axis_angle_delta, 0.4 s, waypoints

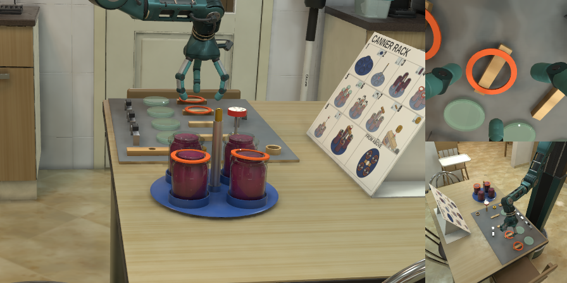R 473 104 70, -1 -1 -100, -20 -98 1, 84, tips 0 -50 152, 44 25 152, -43 25 152. Base. Camera -175 -1592 509, 36 88 -30, 93 -36 5

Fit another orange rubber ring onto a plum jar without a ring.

position: 0.3 0.6 -0.1; rotation: 0.86 -0.47 0.22 0.4; gripper: 8.4; thumb: 0.0 0.1 0.0; index: 0.0 0.0 0.0; middle: 0.0 0.0 0.0
base: 0.0 0.0 0.0
